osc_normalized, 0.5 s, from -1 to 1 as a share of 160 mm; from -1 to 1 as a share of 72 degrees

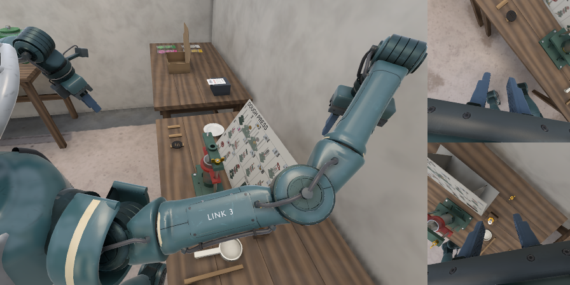R 383 -654 429, 17 0 -99, -22 -97 -3, 50. L 404 63 377, 31 -15 -94, -44 -90 0, 30. Base. Camera -79 -402 749, 74 11 -67, 19 -98 5

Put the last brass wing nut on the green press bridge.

[-0.045, -0.251, -0.416, 0.042, 0.033, -0.274, 0.09, 0.000, 0.000, 0.000, 0.000, 0.000, 0.000, 0.46, 0.000, 0.000, 0.000]
